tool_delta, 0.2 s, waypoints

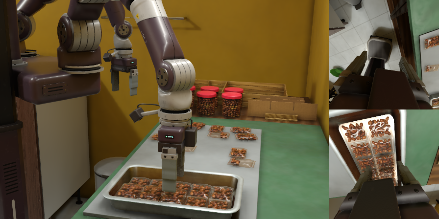R 21 373 819, -1 100 -3, -22 -3 -98, 75. L -149 329 1505, 0 100 0, 70 0 -71, 94. Base. Camera 1248, 0 26 97, 100 -1 0

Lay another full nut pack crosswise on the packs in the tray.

R511461490501499484500 L500500500500500500500 B500500500
